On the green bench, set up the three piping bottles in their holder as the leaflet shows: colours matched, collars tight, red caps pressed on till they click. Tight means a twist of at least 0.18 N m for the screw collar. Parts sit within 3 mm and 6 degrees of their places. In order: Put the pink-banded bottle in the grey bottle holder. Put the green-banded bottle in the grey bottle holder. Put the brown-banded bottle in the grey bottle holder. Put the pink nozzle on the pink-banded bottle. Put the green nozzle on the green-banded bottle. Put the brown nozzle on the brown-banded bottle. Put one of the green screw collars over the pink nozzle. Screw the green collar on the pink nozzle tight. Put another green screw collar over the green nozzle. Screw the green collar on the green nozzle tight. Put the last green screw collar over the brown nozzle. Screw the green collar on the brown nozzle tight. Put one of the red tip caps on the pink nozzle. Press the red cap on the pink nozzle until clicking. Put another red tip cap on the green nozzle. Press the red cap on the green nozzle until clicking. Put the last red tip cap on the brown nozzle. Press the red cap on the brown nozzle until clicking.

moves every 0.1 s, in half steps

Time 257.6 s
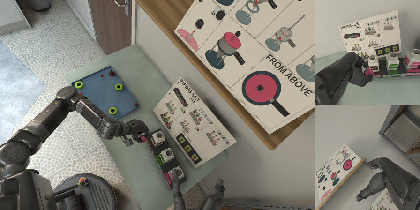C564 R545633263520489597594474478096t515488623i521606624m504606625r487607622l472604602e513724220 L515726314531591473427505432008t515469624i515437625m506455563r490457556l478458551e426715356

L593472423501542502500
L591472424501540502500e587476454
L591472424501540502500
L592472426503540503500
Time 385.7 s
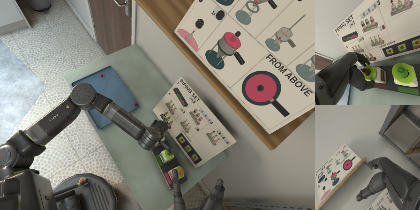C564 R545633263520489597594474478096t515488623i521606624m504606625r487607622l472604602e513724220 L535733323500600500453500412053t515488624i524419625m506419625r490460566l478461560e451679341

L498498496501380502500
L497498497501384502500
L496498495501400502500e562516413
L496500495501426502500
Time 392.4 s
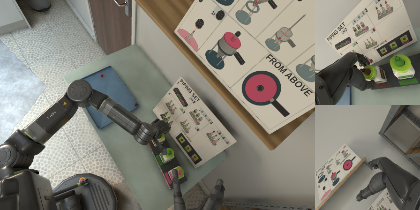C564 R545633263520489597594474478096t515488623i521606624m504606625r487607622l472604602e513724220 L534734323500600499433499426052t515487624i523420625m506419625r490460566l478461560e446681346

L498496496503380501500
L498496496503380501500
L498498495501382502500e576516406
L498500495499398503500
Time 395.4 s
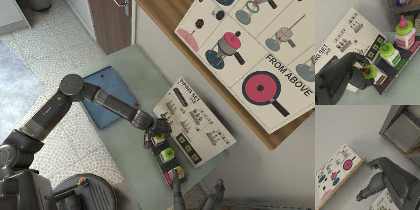C564 R545633263520489597594474478096t515488623i521606624m504606625r487607622l472604602e513724220 L534734323499600500400499496040t516481624i524425625m506426625r490459557l479459552e437682352

L500498500498592501500
L501498502500586500500
L502498499499580498500
L499498498499564498500
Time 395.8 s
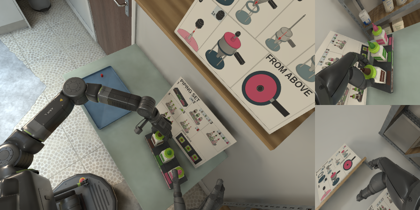C564 R545633263520489597594474478096t515488623i521606624m504606625r487607622l472604602e513724220 L535734323500600500414500550040t516481624i524426625m507426625r490458556l478458551e439689352

Lt499484497i499509498m500508498r500499499
L498498496500514500500
Lt498481496i499511498
Lt498479495m500509497
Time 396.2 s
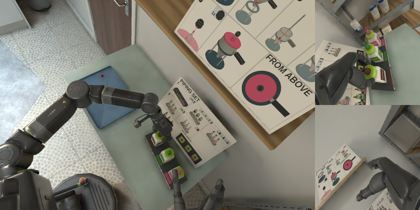C564 R545633263520489597594474478096t515488623i521606624m504606625r487607622l472604602e513724220 L535734323500600500423500564040t517481624i524425625m507426625r490457555l478458551e441691351

L499496498500502500500t498478495i498512498m499510497
L499498498500516500500
L499498498500534500500m500510497
L499498498500532500500
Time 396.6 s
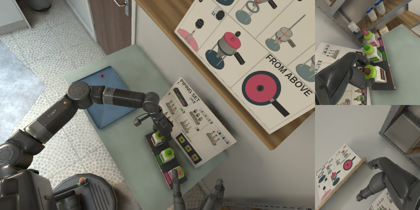C564 R545633263520489597594474478096t515488623i521606624m504606625r487607622l472604602e513724220 L535734323500600500429500570040t517481624i523425625m506427625r490457555l478458551e443692349

hold
Lt495478495
hold
hold
L497498497502528499500t493478495i500512498
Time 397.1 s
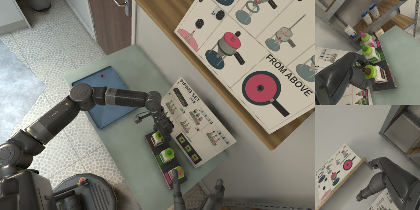C564 R545633263520489597594474478096t515488623i521606624m504606625r487607622l472604602e513724220 L535734323499600500434500575040t519481624i523425625m506427625r490457555l478458551e445693348

L498498496500552500500e543498463
L498498496500546500500
L498498496500524500500t492479495
L497496497
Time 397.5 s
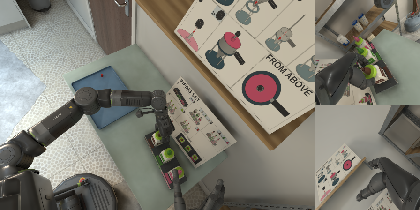C564 R545633263520489597594474478096t515488623i521606624m504606625r487607622l472604602e513724220 L535734323500600500454500589039t519481624i523425626m505428625r490457555l478458551e450692344

Lt490478494m501508498
hold
Lt494489498i500506499m501504499
Lt501500500i500501500m500501500
Lt500501500i500499500m500499500
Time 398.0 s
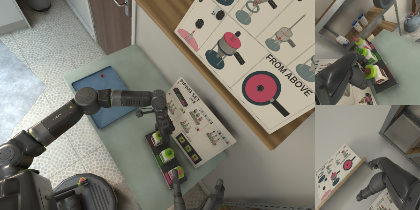C564 R545633263520489597594474478096t515488623i521606624m504606625r487607622l472604602e513724220 L535734323500600500454500589041t520482624i523425626m505427625r490457555l478458551e450692344

Lt499501500i500498500m500498500
L497488499t499501500i500497500m500497500
L499472498t499502500i500497500m500497500
L499452498t498508500i500493500m500491500r500501504l500501503
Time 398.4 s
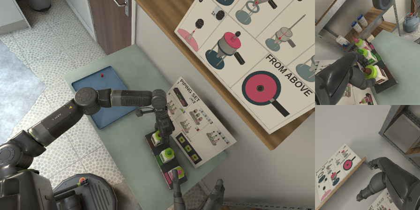C564 R545633263520489597594474478096t515488623i521606624m504606625r487607622l472604602e513724220 L535732323500600500455500589046t520484625i523422626m505424625r490457555l478458551e451691343

L499438498t497508500i500493500m501491500
L497434499t497506500r500502507l501502506
L499432498t497502500r500501504l500501503
L497448499l500500503
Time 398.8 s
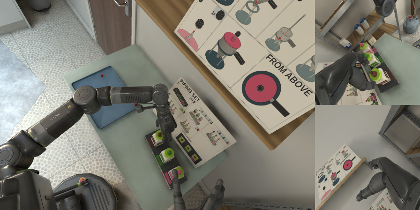C564 R545633263520489597594474478096t515488623i521606624m504606625r487607622l472604602e513724220 L535721323500600500455500589061t516492625i523415626m506415625r490459562l478460556e452686342

L497470499r500500502l500500502
hold
Lr500500502
Lr500500502l500500501
hold
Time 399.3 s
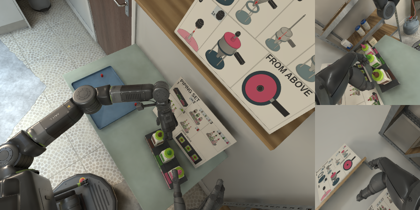C564 R545633263520489597594474478096t515488623i521606624m504606625r487607622l472604602e513724220 L535717323500600500455500589062t515492625i523415626m506415625r490459565l478460559e452684341

Lt500502500i500497500m500505499
Lt500508501i497490501m499519490
Lt500515500i494484500m499537470
Lt500517498i494484498m500534456l501501501
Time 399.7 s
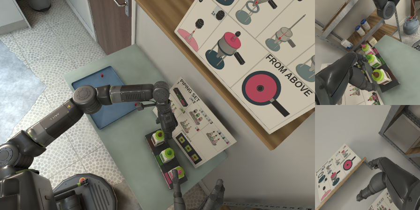C564 R545633263520489597594474478096t515488623i521606624m504606625r487607622l472604602e513724220 L535717323500600500455500589065t515503625i519401626m505446604r490459566l478460559e452684341

Li495491497m501518462
Lt500506498m501505480
Lm501501493
Lm500500498
hold
